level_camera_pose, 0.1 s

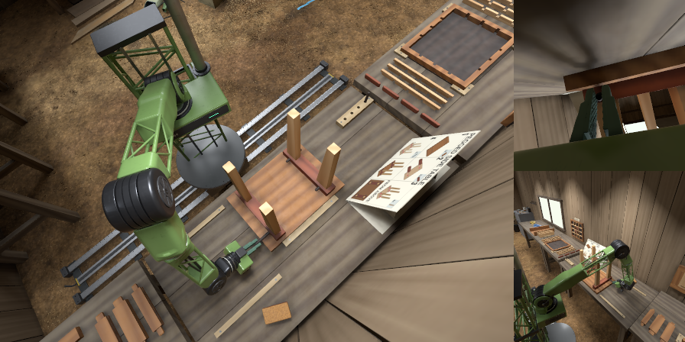R -133 1117 139, 65 51 56, -65 0 76, 10. Base. Camera 1157, -12 92 37, 99 13 0
R467779285565551556435500576010 B500500500

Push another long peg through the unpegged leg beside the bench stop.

R470779288565551556435500576000
